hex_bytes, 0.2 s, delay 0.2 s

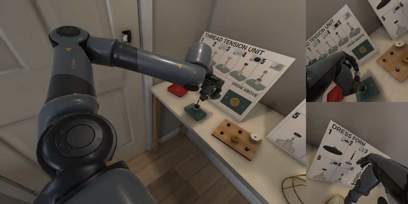R 513 244 155, 0 100 0, 98 0 22, 96, tips 17 -13 122, 29 106 123, 6 107 125, -18 107 121. L 230 365 424, 1 100 -1, -82 0 -58, 4, tips 17 -32 107, 25 -59 109, 6 -45 63, -13 -42 57. Camera 471, 0 67 74, 100 0 0

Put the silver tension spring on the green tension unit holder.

7FF8008008008008000008008008008008008008008008008008008007BD80F83780B8097C9FFF800800800800800800800800800800800800
